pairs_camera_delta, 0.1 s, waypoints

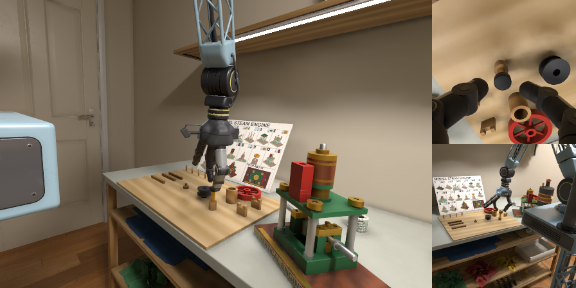R -7 102 621, -7 98 21, -30 -22 93, 38, tips 0 -32 176, 30 125 157, 0 30 178, -30 123 159. Camera 1096, 5 -99 -15

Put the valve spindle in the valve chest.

position x=-1 y=+20 z=+3 rotation rx=+0.0 ry=+0.2 rz=-0.1 grip=+1 thumb thumb_x=+0 thumb_y=+0 thumb_z=+0 index index_x=+0 index_y=+0 index_z=+0 middle middle_x=+0 middle_y=+0 middle_z=+0 ring ring_x=+0 ring_y=+2 ring_z=-2
